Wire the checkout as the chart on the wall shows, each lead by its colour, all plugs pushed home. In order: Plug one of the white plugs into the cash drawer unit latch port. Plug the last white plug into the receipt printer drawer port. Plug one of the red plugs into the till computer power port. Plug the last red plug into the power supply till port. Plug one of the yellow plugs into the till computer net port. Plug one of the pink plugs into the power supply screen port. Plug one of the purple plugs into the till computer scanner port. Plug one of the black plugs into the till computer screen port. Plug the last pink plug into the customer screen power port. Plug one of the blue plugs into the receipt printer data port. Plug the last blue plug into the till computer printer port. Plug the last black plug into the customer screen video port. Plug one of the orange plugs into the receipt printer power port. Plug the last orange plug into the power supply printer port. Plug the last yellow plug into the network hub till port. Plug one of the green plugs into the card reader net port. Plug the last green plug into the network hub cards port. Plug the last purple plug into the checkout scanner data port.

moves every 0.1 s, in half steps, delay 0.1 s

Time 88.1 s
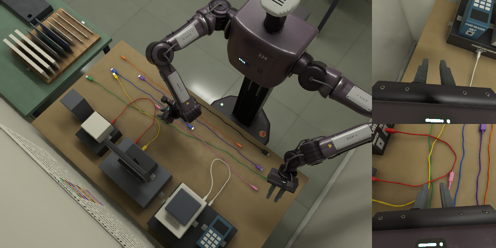C570 R463859397442576531548501588023e473752414 L584823281471576442410499543023e675747337

R519504537502536499500e506502489
R511502522500520500500e502506496
R506500510500508500500e502504496
hold
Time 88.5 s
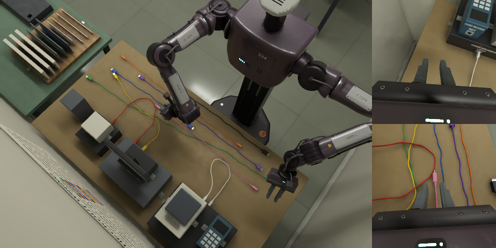C570 R466860404451575544567501574023e474752412 L583822281471576442410499543023e675747337

hold
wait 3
R498500504
hold
hold
